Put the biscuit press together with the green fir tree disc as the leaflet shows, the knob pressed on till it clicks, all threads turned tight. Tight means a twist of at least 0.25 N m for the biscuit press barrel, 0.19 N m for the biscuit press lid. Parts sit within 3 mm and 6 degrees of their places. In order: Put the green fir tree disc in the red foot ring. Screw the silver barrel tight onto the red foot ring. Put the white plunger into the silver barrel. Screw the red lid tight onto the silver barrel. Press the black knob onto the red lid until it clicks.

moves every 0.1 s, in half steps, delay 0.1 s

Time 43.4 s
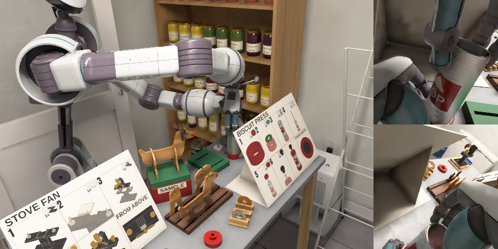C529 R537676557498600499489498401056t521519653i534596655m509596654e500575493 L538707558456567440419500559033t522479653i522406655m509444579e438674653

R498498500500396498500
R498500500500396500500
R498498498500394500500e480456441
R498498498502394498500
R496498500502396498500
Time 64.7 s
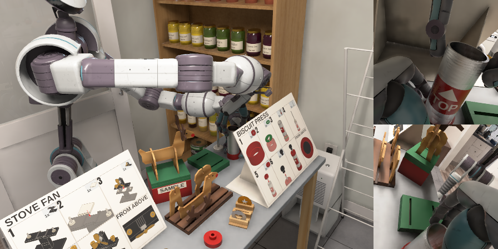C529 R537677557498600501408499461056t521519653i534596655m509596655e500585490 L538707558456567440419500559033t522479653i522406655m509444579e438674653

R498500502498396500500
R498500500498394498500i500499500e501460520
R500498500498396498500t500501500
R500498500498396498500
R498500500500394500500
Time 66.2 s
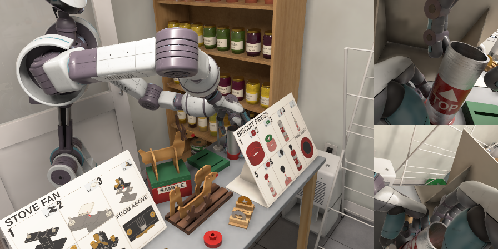C529 R537677557502600497600498510056t521520653i534596655m509596654e488563460 L538707558456567440419500559033t522479653i522406655m509444579e438674653

R500498498504408500500e473454475
R500502498504424502500e488450504
R500498500504442502500e497454520
R502498500504462502500e501466522
hold
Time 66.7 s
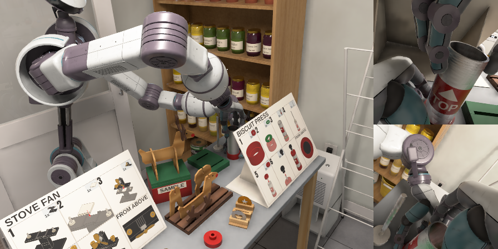C529 R536678557503600499562499579056t521520653i534596655m509596654e483550456 L538707558456567440419500559033t522479653i522406655m509444579e438674653

hold
hold
Ri499499499
Rt500504500i499495499m500497500
Rt500505500i500494500m500496501
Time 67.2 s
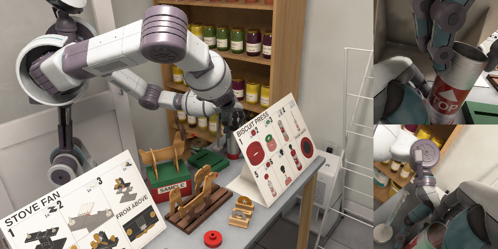C529 R537677557502600500559498581054t521520653i533594654m509596654e483550457 L538707558456567440419500559033t522479653i522406655m509444579e438674653

Ri500496500
Rt500504500i500496500m500496500
Rt500504500i500501500m500494500
Rt500499500
Rt500506499i500497500m500497499
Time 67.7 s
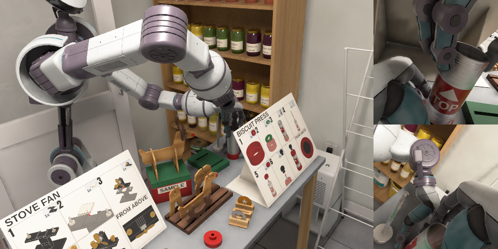C529 R537677557502600500559498581046t521524653i534591655m509591655e483550457 L538707558456567440419500559033t522479653i522406655m509444579e438674653

Rt501517497i499491499m500493497
Rt502529493i499486497m499488495
Rt502529493i499487497m499487496
R498500502500514500500t503529493i498485497m499485496
R498502502500536500500i498485497e490588436
R500502498500560500500
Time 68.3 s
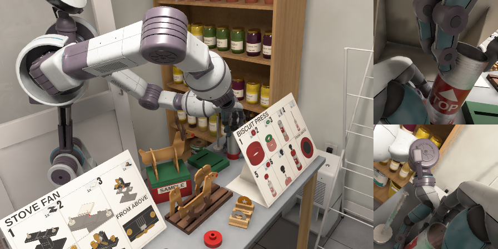C529 R536677558502600500565499576042t521527653i534589654m509590654e482558451 L538707558456567440419501559033t521479653i522406655m509444579e438674653

R502500496500578498500
R502502500500590498500
R502502504498598498500e536538549
R502502504498602498500
R502502504498604498500e549520591
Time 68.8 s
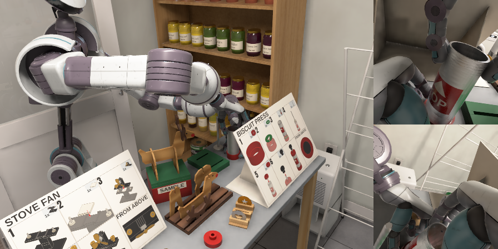C529 R537677557501600500600499506042t521527653i534589655m509590654e487574455 L538707558456567440419500559033t522479653i522406655m509444579e438674653

R502502500496604500500
R500502500494604500500
R500502500494604500500e537516601
R502502502496604500500
R502502502496602500500e525514585
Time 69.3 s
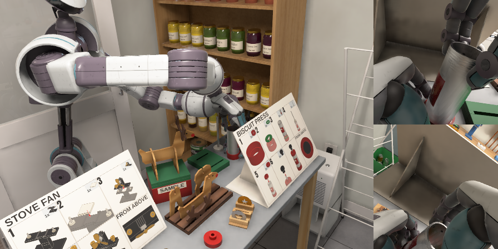C529 R537677557500600500561500421042t521526653i534589655m509590655e497580478 L538707558456567440419500559033t522479653i522406655m509444579e438674653

R500502500496602502500e519492585
R500502498496604502500e514476580
R502502500496604502500e510496558
R502502500496604502500
R502500498498604502500
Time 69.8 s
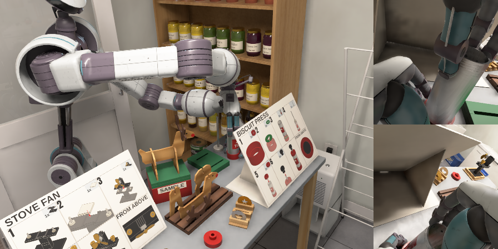C529 R537678557499600500470499405042t522526653i534589655m509590655e500581493 L538707558456567440419501559033t522479653i522406655m509444579e438674653

R500502496498596502500
R500500498500574502500e498520490
R500500500500546502500
R498500500500522502500
hold
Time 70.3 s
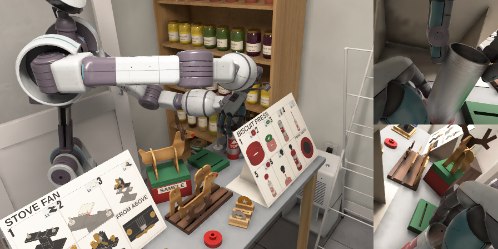C529 R537678557498600500418499442042t520527653i534588655m509590655e500586491 L538707558456567440420500559033t521479653i522406655m509444579e438674653

hold
R500502500498518502500
R500502500498536502500 Lt505470494
R500502500500542500500
R500502498500542500500t508529493
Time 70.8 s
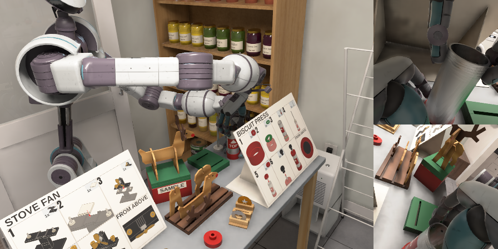C529 R537678557498600500409498459042t517527653i534588655m509591655e499587489 L538707558456567440420500560033t521479653i522406655m509444579e438674652

R500502500502542502500
R500502500502540502500t513529493m499483495
R502502500500528500500
Rt516529493m499483494 Lt507470493
hold
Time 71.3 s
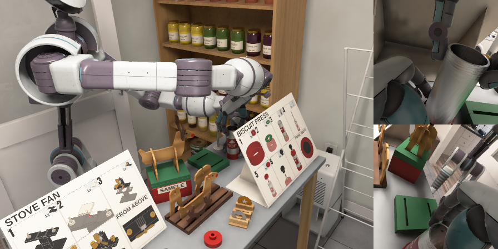C529 R536678557498600501401498486041t513527652i535587654m509591655e499589484 L538707558455567441420500560033t520479653i523406655m509444579e439673652

Rt518529493
Rt514522495i497490497m499487496
Rt504508499i499497499m499495499
Rt499500500i500501500m500501500 Lt508470494
R500500500
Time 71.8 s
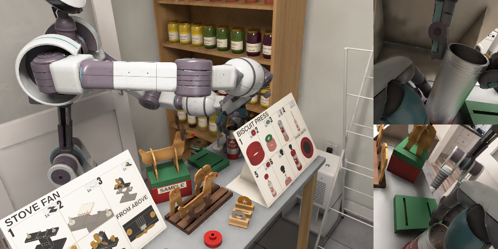C529 R537678557498600501401498486042t514526652i535587654m510591655e499589484 L538707558455567441421500561033t520478653i523406655m509444579e439673652

Rt501500500i500501500m500501500
R500500500502504500500t501500500i500501500m500502500
R500498500t501498500i500502500m500504500
R500486500t503494500i499507500m500506500
R500472500t506491500i499512500m500508500
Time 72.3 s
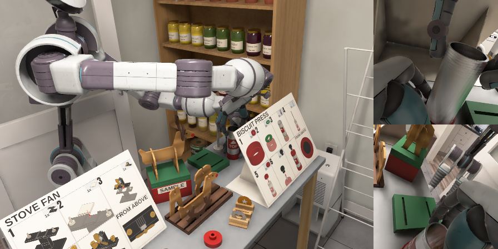C529 R537677557498600502401499489049t513523653i535590655m510595655e498589483 L538707558456567440419501559033t525479653i522407655m509444579e438674653

R500460500t507490501i499512500m500509500
R498458500t505490501i499511500m499510500
R498466500t503490500i499510500m499511499 Lt501469493i504529493
R500476500t501490500i500510500m500511500
R500488500t501489500i500511500m500511500
